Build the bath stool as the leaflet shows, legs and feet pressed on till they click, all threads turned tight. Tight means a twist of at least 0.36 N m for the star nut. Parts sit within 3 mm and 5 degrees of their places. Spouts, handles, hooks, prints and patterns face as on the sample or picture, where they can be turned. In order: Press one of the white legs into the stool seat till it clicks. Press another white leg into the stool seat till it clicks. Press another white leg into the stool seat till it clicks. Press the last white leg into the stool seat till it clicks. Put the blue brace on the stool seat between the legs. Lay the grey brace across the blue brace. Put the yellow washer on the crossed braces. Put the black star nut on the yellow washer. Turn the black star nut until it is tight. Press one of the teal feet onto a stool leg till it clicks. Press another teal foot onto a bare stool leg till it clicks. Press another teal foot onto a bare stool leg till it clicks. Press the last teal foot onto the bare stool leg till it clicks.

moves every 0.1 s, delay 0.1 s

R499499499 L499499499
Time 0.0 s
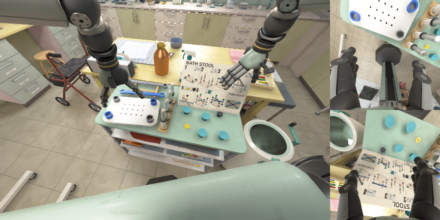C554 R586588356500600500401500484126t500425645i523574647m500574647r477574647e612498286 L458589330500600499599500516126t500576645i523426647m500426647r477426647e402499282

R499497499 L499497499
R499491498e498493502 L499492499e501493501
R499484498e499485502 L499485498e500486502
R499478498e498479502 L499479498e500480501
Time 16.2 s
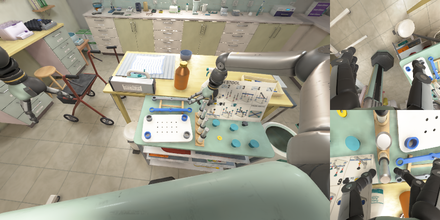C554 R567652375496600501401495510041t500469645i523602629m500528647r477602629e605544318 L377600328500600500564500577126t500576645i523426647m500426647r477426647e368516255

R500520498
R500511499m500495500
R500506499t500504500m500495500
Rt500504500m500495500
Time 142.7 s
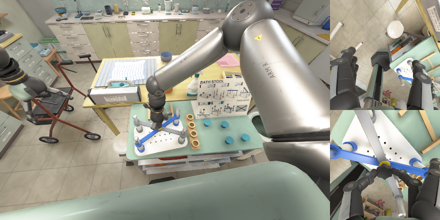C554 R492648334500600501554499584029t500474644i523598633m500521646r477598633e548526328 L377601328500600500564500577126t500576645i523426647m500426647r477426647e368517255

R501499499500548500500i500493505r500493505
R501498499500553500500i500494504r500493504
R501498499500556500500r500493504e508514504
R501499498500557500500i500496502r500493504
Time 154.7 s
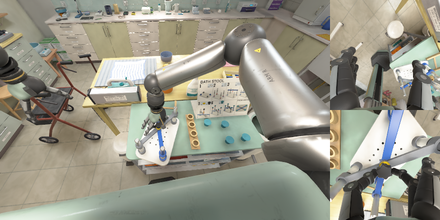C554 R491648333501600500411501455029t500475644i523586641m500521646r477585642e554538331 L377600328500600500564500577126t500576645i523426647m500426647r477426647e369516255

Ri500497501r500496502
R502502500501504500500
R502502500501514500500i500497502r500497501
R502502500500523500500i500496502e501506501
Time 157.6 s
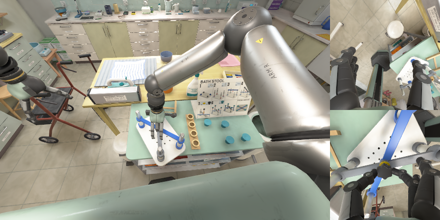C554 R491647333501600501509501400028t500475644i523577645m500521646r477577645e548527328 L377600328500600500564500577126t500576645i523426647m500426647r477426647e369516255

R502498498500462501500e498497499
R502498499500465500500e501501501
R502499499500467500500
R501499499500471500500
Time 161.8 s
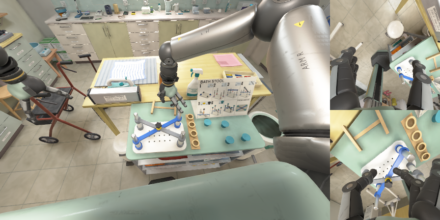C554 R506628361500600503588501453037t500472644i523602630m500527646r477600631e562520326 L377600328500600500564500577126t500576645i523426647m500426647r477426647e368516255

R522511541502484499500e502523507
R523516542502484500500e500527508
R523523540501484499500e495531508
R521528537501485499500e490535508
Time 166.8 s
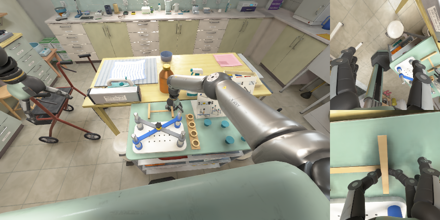C554 R515684388500600506600499509010t500485644i523579645m500513645r477579645e549572329 L377600328500600500564500577126t500576645i523426647m500426647r477426647e368516255

Rt500505498i500501499m500491497r500501500
Rt500499500i500502499m500501500r500502499
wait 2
Rt500499500m500500499r500501500
Rt500497500m500502500
Rt500492500i500508496m500508500r500507496
Rt500486501i500515491m500512501r500512493
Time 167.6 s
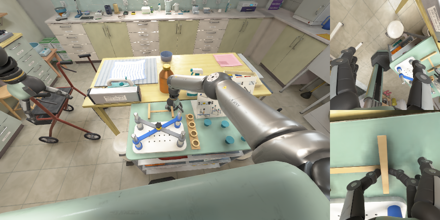C554 R515684388500600506600499509016t500482644i523580644m500516645r477582644e549572329 L377600328500600500564500577126t500576645i523426647m500426647r477426647e368516255

Rt500485501i500516490r500513492
Rt500486501i500513491r500512491
Rt500489501i500509493r500508494
Ri500506495r500507494
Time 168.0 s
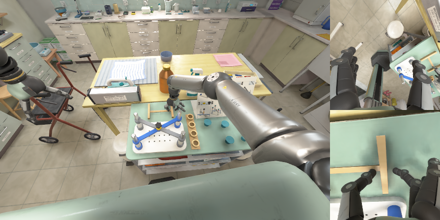C554 R515684388500600506600499509040t500468644i523598633m500526646r477595635e549572329 L377600328500600500564500577126t500576645i523426647m500426647r477426647e368516255

Rr500506495
R501498498t500493500m500505500
R501488498t500490500m500509500r500503497
R501476499m500511500
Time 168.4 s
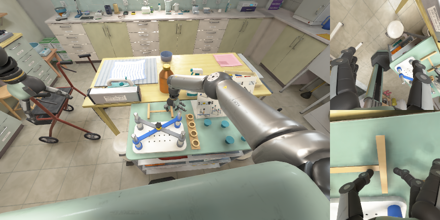C554 R515683388500600506600499509049t500462645i523602630m500529646r477601631e549572329 L377600328500600500564500577126t500576645i523426647m500426647r477426647e368516255

R502468500t500496500m500510500
R502467498t500501500r500503497
R502466498t500502500
R502465498
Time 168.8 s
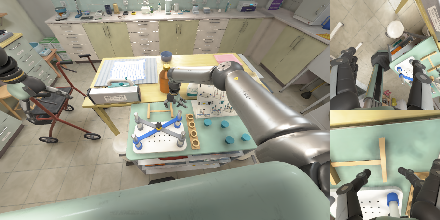C554 R515668388500600506600499509064t500458645i523602630m500540646r477600632e556560332 L377600328500600500564500577126t500576645i523426647m500426647r477426647e368516255

R506466496500501500500
R511467492500503501500
R521468485500507501500
R530471479499511501500
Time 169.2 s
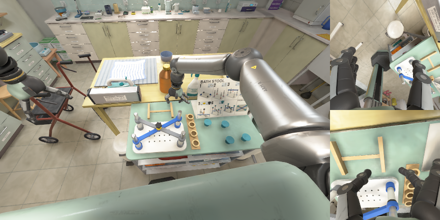C554 R518656386500600507600500506064t500458645i523602630m500540646r477600632e563553332 L377600328500600500564500577126t500576645i523426647m500426647r477426647e369516255

R538477474499513501500
R542483471499514500500
R543488470499515500500
R543494470499516501500
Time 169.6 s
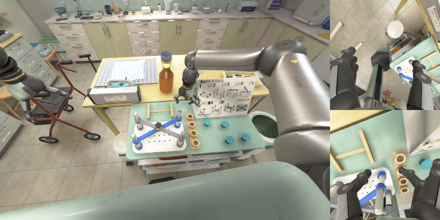C554 R534647375500600506599501485064t500458645i523602630m500540646r477600632e584546328 L377599328500600500564500577126t500576645i523426647m500426647r477426647e368516255

R544499469499516501500
R543503469499515500500
R544507469499516500500
R544510470499516501500e536503474
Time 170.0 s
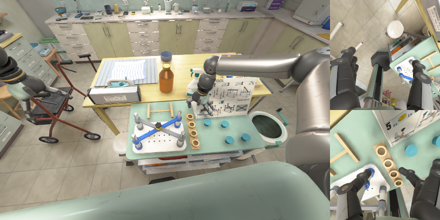C554 R555648360500600505591502460064t500458645i523602630m500540646r477600632e609547316 L377600328500600500564500577126t500576645i523426647m500426647r477426647e368516255

R544512469499515501500e534504472
R543512470499515500500e531509471
R543514469499515500500e529509469
R543515470499515500500e529510467
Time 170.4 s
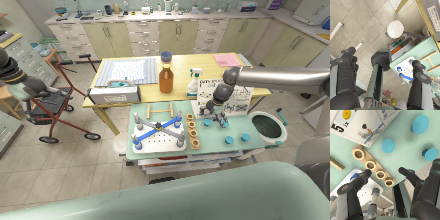C554 R571653349501600504581502441064t500458645i523602630m500540646r477600632e621549306 L377600328500600500564500577126t500576645i523426647m500426647r477426647e368516255

R542515471499515500500e526509466
R544516469499516500500e525507463
R542515470499516501500
R542515470499515501500
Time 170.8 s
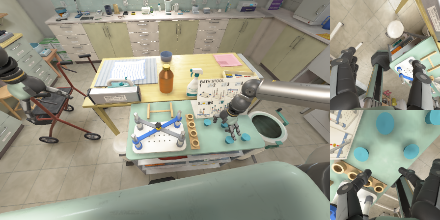C554 R590660336500600502565502424064t500458645i523602630m500540646r477600632e633552290 L377600328500600500564500577126t500576645i523426647m500426647r477426647e368516255

R539515472499513500500
R533514477499512500500
R522513485500508500500
R514511490500505499500
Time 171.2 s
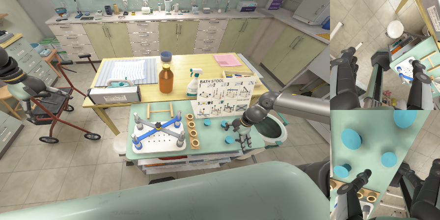C554 R605667326500600501549501413064t500458645i523602630m500540646r477600632e640555274 L376600328500600500564500577126t500576645i523426647m500426647r477426647e368516256

R506506495
R501501498500501500500
hold
hold
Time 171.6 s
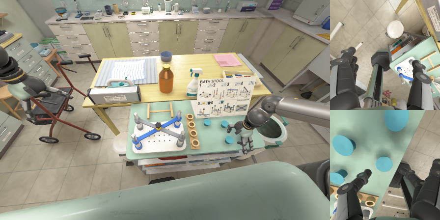C554 R608669324500600501547501412064t500458645i523602630m500540646r477600632e641556272 L377600328500600500564500577126t500576645i523426647m500426647r477426647e368516256

hold
hold
R499499500
R498499500
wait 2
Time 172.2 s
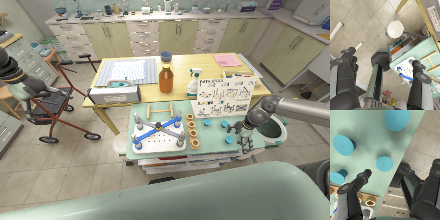C554 R608669324500600501547501412064t500458645i523602630m500540646r477600632e641556272 L377600328500600500564500577126t500576645i523426647m500426647r477426647e368516256

hold
R500505499
R500512499
R499518499
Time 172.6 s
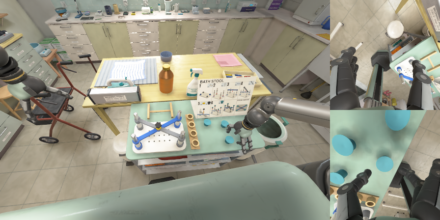C554 R607672324500600501547501412064t500458645i523602630m500540646r477600632e640556274 L377600328500600500564500577126t500576645i523426647m500426647r477426647e368516256

R499520499t500502500m500498500r500503497
R499519499500499500500t500505500m500495500
R500516499
R500512499t500505500m500495500r500503497
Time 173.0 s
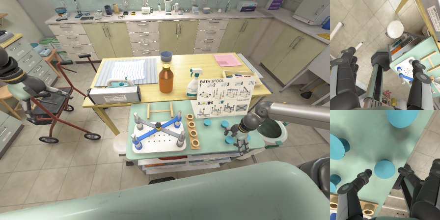C554 R607680324500600500547500412058t500461645i523602630m500537646r477600632e638558278 L377600328500600500564500577126t500576645i523426647m500426647r477426647e368516256

R500508498t500505500m500495500
R500504499t500505500m500495500
R500500499t500505500m500495500
Rt500505500m500495500
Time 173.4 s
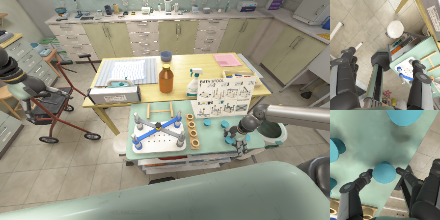C554 R607683324500600501547500412049t500465645i523602630m500532646r477599632e638559280 L377600328500600500564500577126t500576645i523426647m500426647r477426647e368516256

Rt500505500m500495500
Rt500505500m500495500
Rt500505500m500495500
Rt500505499m500492498r500503497
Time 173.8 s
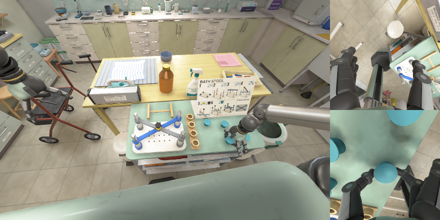C554 R607683324500600501547500412040t500470645i523602630m500528647r477599632e638559279 L377600328500600500564500577126t500576645i523426647m500426647r477426647e368516256

Rt500516495i500496503m500475491r500501499
R500494499t500527489i500494505m500460480r500498502
R500489499t500530487i500494505m500458477r500495504
R500485499t500529488i500494505m500459478r500494504
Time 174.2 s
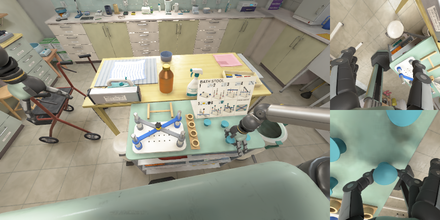C554 R607681324500600501547500412029t500476643i523597634m500522645r477596635e638558278 L377600328500600500564500577126t500576645i523426647m500426647r477426647e368516256

R500484500i500494505r500494504
R500490499t500527489i500493505r500494504
Ri500493504r500493504
hold
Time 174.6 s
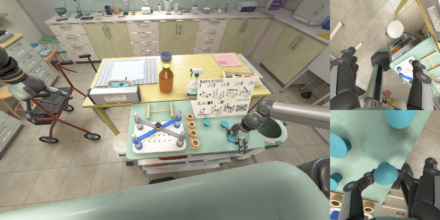C554 R607677324500600501547501412028t500477643i523591639m500523645r477590639e639557276 L377600328500600500564500577126t500576645i523426647m500426647r477426647e368516256

Ri500495503m500458477r500494503
R499497499i500493504r500494503
R493489498
R484481498i500496502r500495502
